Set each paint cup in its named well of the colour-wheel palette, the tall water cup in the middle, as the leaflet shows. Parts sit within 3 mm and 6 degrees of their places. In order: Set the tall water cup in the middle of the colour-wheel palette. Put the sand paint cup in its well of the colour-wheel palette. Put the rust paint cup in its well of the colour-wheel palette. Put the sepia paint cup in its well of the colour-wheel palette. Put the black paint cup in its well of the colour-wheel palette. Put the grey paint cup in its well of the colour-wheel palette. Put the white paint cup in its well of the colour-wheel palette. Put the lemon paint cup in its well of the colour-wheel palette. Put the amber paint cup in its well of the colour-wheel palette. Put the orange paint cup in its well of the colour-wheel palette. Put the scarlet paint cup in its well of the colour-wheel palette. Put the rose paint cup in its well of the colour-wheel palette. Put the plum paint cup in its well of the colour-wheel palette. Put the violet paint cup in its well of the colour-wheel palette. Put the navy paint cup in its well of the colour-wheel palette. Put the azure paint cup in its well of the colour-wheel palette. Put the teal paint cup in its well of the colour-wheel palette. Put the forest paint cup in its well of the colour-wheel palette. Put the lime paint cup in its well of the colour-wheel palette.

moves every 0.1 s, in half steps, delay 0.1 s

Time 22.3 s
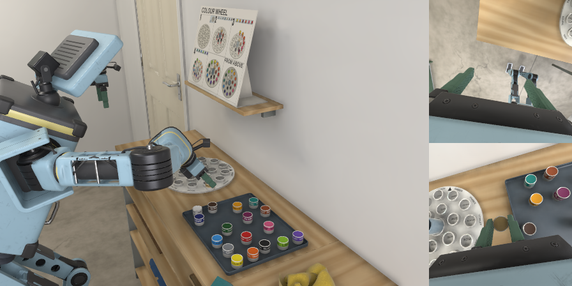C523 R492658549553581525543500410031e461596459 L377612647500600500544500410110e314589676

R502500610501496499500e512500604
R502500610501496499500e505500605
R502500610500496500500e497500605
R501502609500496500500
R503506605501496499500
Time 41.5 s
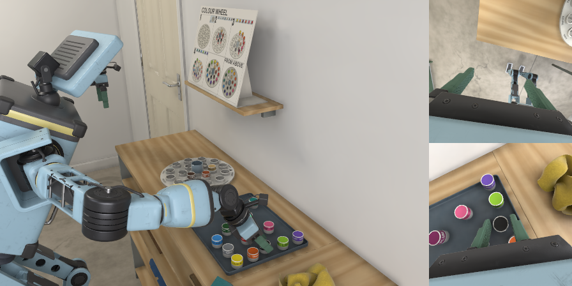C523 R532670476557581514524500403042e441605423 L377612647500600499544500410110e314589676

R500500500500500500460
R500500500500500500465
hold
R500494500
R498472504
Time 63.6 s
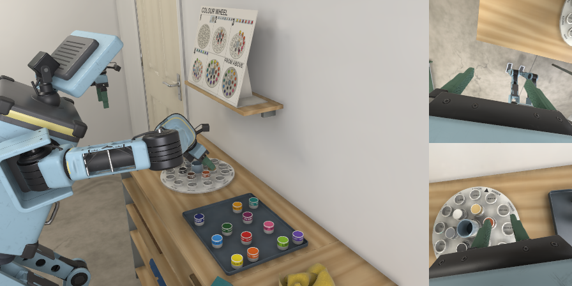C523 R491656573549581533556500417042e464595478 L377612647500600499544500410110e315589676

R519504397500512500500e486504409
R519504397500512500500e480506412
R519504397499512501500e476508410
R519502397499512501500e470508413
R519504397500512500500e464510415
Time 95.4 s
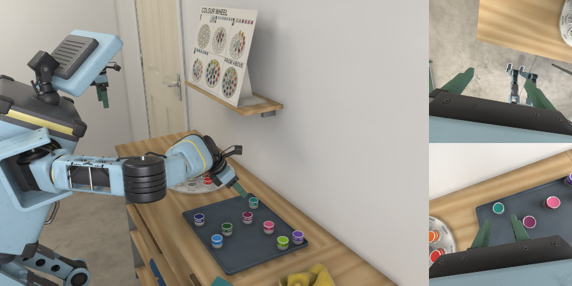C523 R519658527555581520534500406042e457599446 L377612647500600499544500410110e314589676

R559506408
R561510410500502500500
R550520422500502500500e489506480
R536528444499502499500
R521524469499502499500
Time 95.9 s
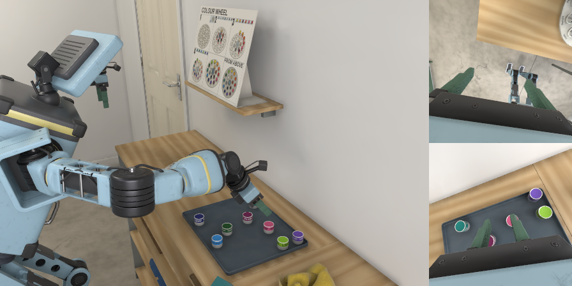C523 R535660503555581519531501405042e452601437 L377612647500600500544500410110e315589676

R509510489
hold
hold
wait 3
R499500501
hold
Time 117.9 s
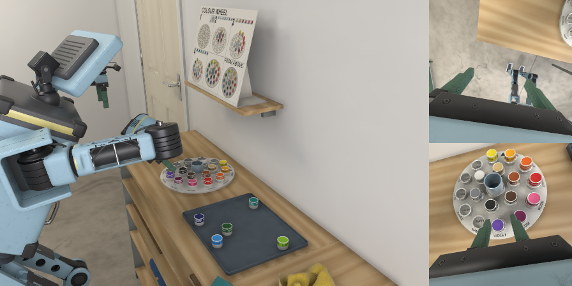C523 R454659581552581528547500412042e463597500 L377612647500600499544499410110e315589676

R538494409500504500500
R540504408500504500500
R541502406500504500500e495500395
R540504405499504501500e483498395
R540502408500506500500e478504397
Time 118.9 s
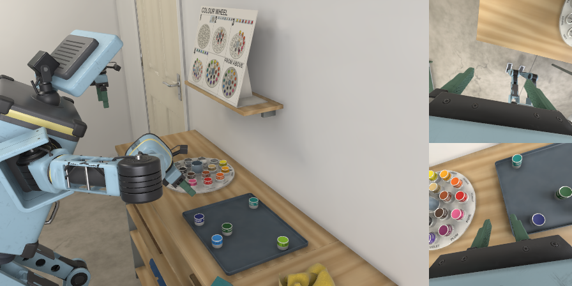C523 R476657531554581523540500408042e454598442 L377612647500600499544499410110e314589676

R532522420500504500500e448520428
R524530444500504500500
R514526468
hold
R501502499
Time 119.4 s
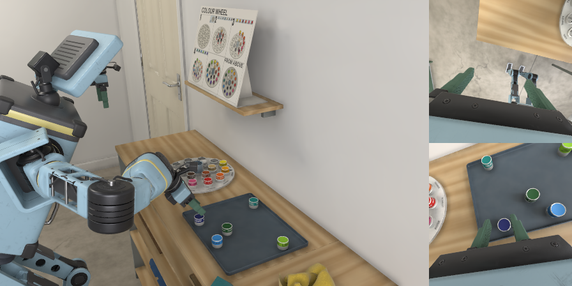C523 R484663512554581522537500407042e443603425 L377612647500600499544500410110e314589676

hold
R500500500
R500508500
R500524497
R500532497
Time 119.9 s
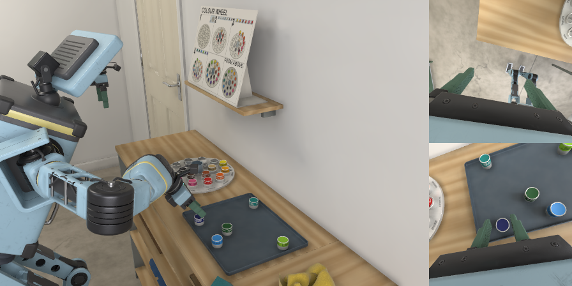C523 R484665512554581522537500407042e443603425 L377612647500600499544500410110e314589676

R500528500
R499518501
hold
hold
R500500500500500500460
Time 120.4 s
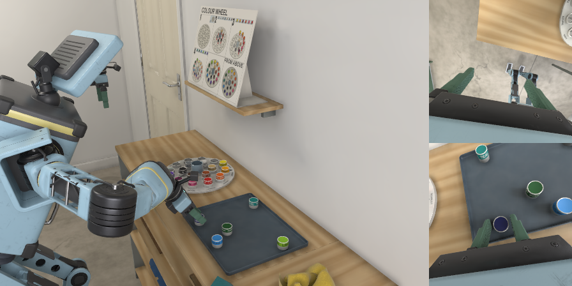C523 R484670512554581522537500407042e443605426 L377612647500600499544500410110e315589676

R501500499500500500460
R500500500500500500460
R500500500
R500496500
R498474504
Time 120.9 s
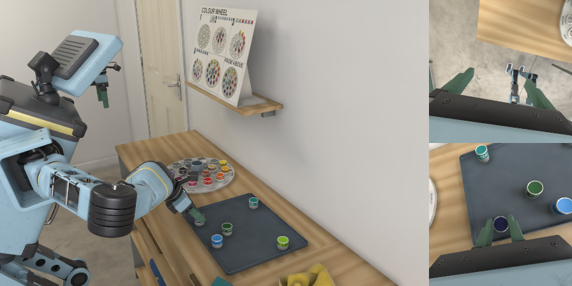C523 R484670512554581522537500407031e443605425 L377612647500600499544500410110e314589676

R494452514
R485448542500498500500e526474533
R474456571e548468559
R469472590500496500500e557472584
R466488595500496500500e558482597
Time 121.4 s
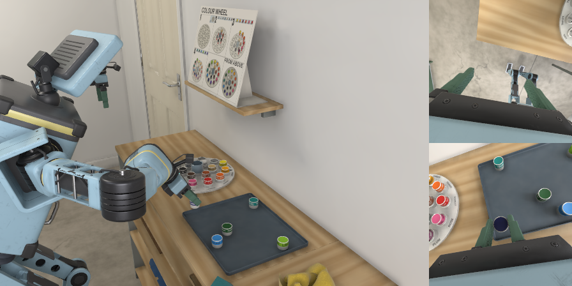C523 R480659523554581523538500408031e448600432 L377612647500600500544500410110e314589676

R465496597500496500500e554486601
R463498595500496500500e545486606
R465498597500496500500e536488609
R463500595500496500500e526494610
R463500595500496500500e519498605
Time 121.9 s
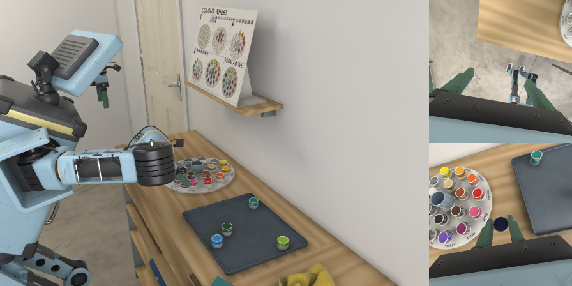C523 R470658550553581524542500409031e462596461 L377612647500600500544500410110e315589676

R466498595501496499500e511500605
R465500597503496500500e503498605
R465500594501496501500
R465498594500496500500
R465502594500496500500
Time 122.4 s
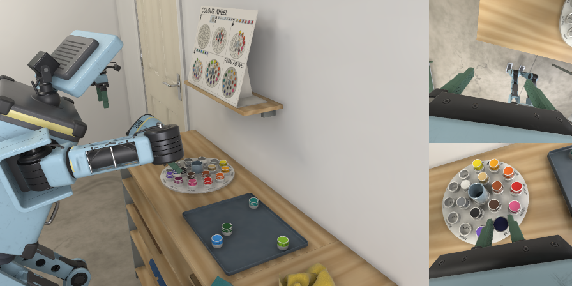C523 R460658576552581526545500411031e464595490 L377612647500600500544500410110e315589676

R465504597500496500500e477508596
R466512590500496500500e472504590
R472520573501496499500
R482526548501496499500
R492516521
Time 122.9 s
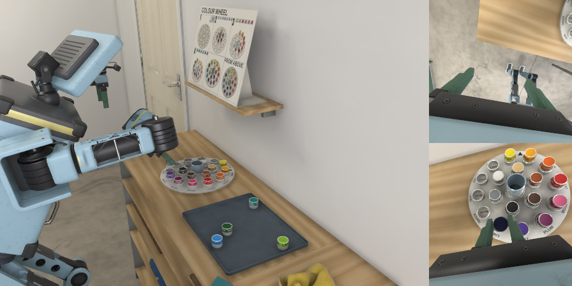C523 R451661599552581528548500412031e458598515 L377612647500600499544500410110e315589676

R498506504
hold
hold
R501512501
R501524501
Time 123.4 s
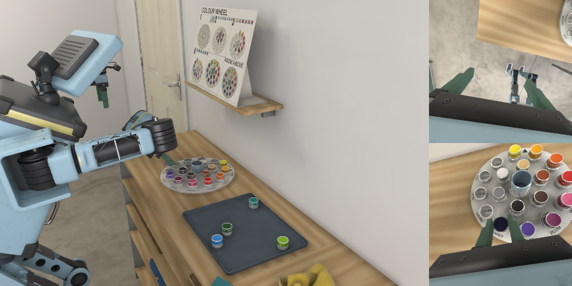C523 R450663601552581529548500412031e457600518 L377612647500600499544500410110e314589676

R500528500
R500526500
R500518500
hold
hold
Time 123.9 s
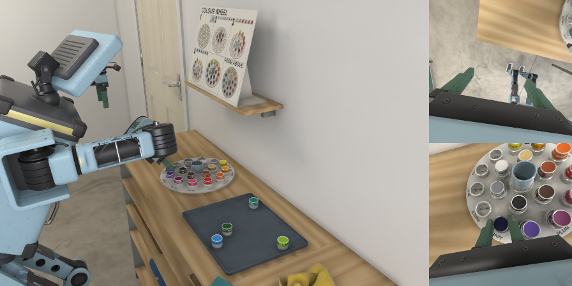C523 R450669601552581529548500412031e457604518 L377612647500600500544500410110e314589676

hold
R500502500499500501511
hold
hold
hold
R501484499
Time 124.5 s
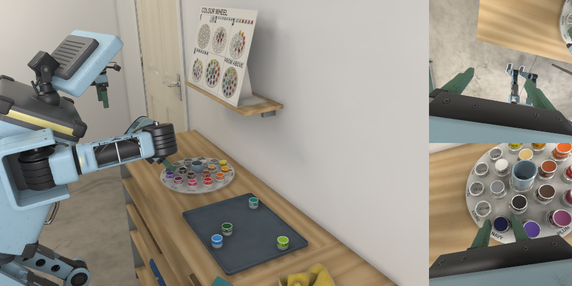C523 R450669601551581528548500412042e456604519 L377612647500600499544500410110e314589676

R501456499500502500500
R508442479500504500500
R521446444500504500500e519458447
R535462415500506500500
R541480401500506500500
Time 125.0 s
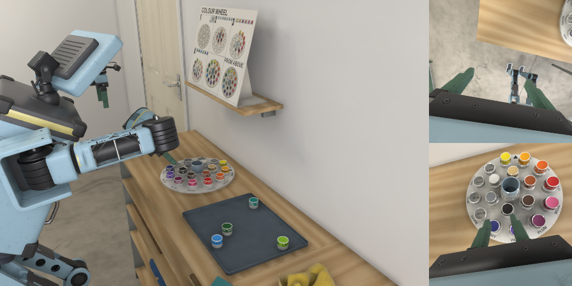C523 R454657593552581527546500411042e459597512 L377612647500600499544499410110e314589676

R541496398500506500500
R541500398500506500500e517496393
R541502395500508500500e509494390
R540502396500508500500e500498395
R541502398500506500500e492502392
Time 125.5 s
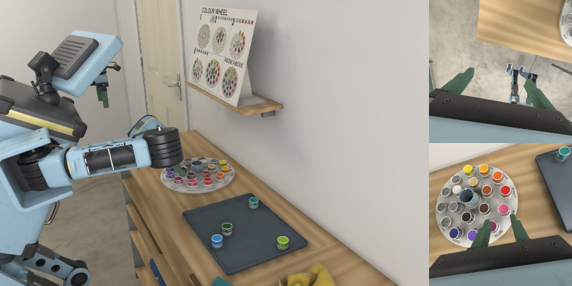C523 R465656564554581524540500408042e464595483 L377612647500600499544499410110e314589676

R543506397499506501500e485508388
R543502397499506501500e475508386
R540502396500506500500e465510390
R541502395499508499500e457510390
R541504395500508500500e449516397
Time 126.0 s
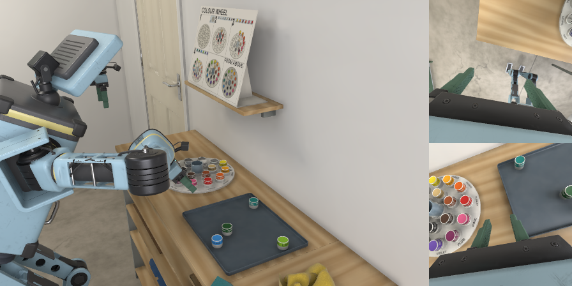C523 R477657536555581521535500406042e459596452 L377612647500600499544499410110e314589676

R543502397500506500500e438516399
R541502398500506500500e436516409
R540504396499508501500
R541502395499506499500
R541506395499506499500
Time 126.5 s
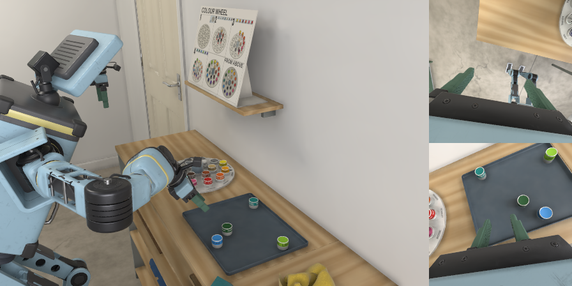C523 R489657507556581517529500404042e442601425 L377612647500600499544499410110e314589676

R541510398500508500500
R535520412500506500500
R525530436500504500500
R515526464
R506514486
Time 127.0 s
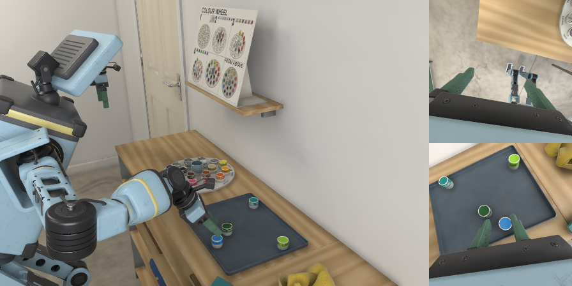C523 R498662484557581515524500403042e426607411 L377612647500600499544500410110e314589676

hold
hold
hold
R501514501
R501528501
R500530500
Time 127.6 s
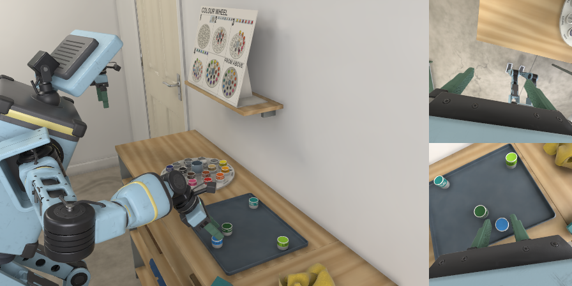C523 R498665483557581514524500403042e425607411 L377612647500600499544500410110e314589676

R500522500
R500512500
hold
hold
R500500500500500500460
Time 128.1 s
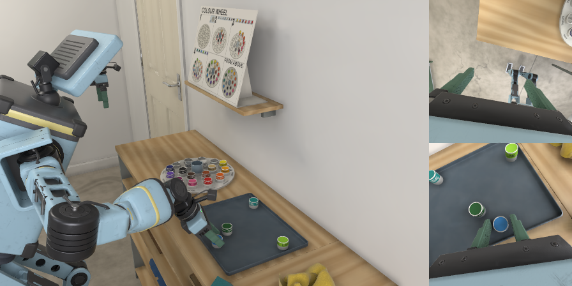C523 R498670483557581514524500403042e426608411 L377612647500600499544500410110e314589676

R500500500500500500460
R500500500500500500466
hold
R499496501
R497474506
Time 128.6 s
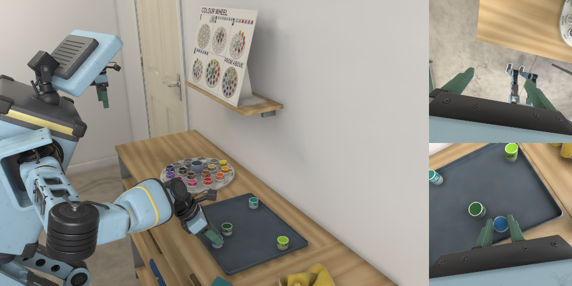C523 R498670483557581514524500403031e426608411 L377612647500600499544500410110e314589676

R495450515
R484448548500498500500
R475458581500494500500
R472474598499494501500e565474551 Le500502500
R470488602500494500500e572470562
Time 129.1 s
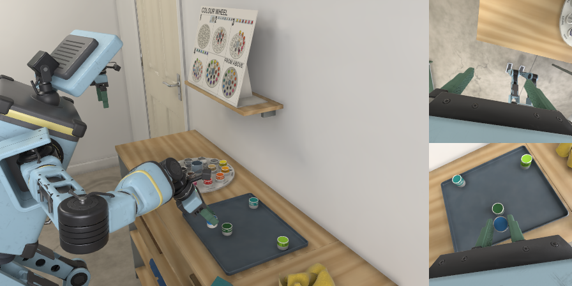C523 R494659496556581516527500404031e431606415 L377612647500600500544500410110e314589676

R467494602500494500500e571474570
R466500604500494500500e570478580
R469502604500494500500e567482588
R469500604501494501500e559484592
R467498602501494501500e552486599
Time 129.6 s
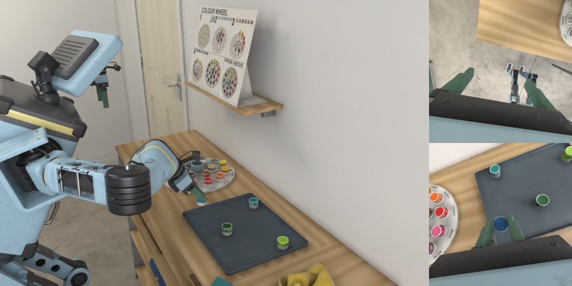C523 R485658525556581518532500405031e451599436 L377612647500600500544500410110e314589676

R466500604500494500500e546488605
R466500604501494499500e539490606
R467498602501494499500e528494608
R467498602500494500500e521494610
R467500602500494500500e514498605
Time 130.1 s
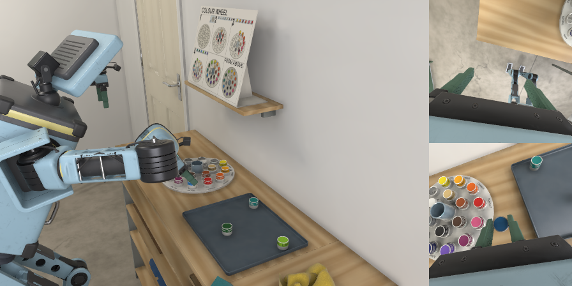C523 R476658553555581522537500407031e463596465 L377612647500600500544500410110e315589676

R467500602500492500500e505498605
R467500602500494500500
R466498604500494500500
R466500604501494501500
R469500604503494500500e477502598
